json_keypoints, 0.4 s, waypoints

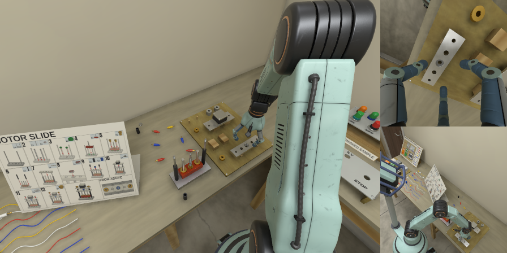R 318 -318 70, -1 0 -100, 100 0 -1, 72, tips 0 -44 147, 38 22 146, -38 22 146. Base. Camera 39 167 696, 56 -37 -74, -55 -84 0
{"arm": {"points": [318.9, -318.7, 190.1, 271.7, -318.6, 70.4, 364.1, -318.3, 69.7], "thumb": [0.0, -43.9, 146.6], "index": [38.5, 22.5, 146.5], "middle": [-38.4, 21.7, 146.3]}, "base": [0.0, 0.0, 0.000]}

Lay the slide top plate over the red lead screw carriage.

{"arm": {"points": [318.8, -319.9, 142.6, 271.9, -320.1, 22.9, 364.0, -319.7, 22.3], "thumb": [0.0, -44.1, 146.7], "index": [38.4, 22.5, 146.5], "middle": [-38.4, 21.6, 146.3]}, "base": [0.1, 0.0, 0.000]}
